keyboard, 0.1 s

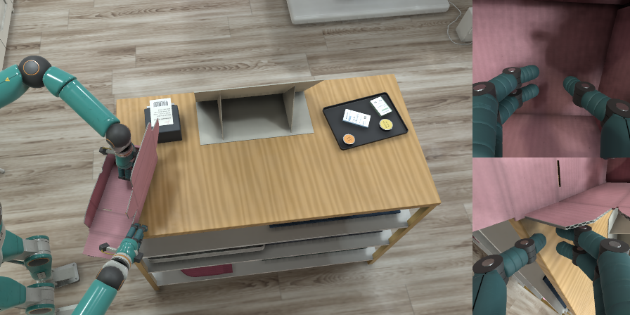R -291 1350 447, 16 62 77, 18 -78 60, 10, tips 0 -14 146, 12 13 146, -12 13 147. L -345 1350 672, -4 100 2, 20 -1 98, 26, tips 0 22 146, 12 -21 147, -12 -21 147. Base. Camera 2203, 1 88 47, 100 -1 0

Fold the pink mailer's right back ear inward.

R> x1 L> f8 x1
